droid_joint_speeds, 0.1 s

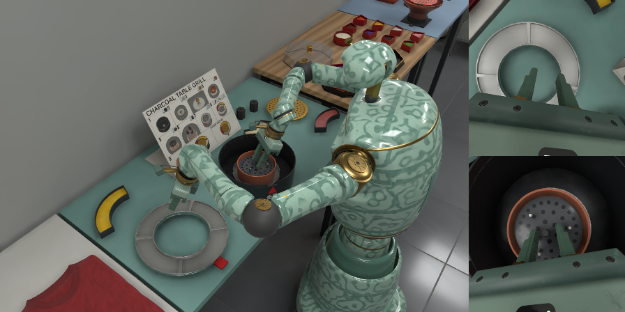R joints 96 15 -93 115 -145 88 32, 440 59 75, 29 31 -91, 72 -69 0, 32. L joints 121 67 -109 101 -127 86 31, 574 411 140, 36 12 -93, 34 -94 1, 34. Torso joints 236. Base. Camera 18 1128 1130, 32 -67 -67, -90 -44 0

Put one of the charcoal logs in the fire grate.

[0.21, 0.09, 0.17, 0.09, 0.24, 0.12, -0.11, 0.71, 0.00, 0.00, 0.00, 0.01, 0.00, 0.01, 0.01, 0.69, 0.000, 0.000, 0.000, 0.00]
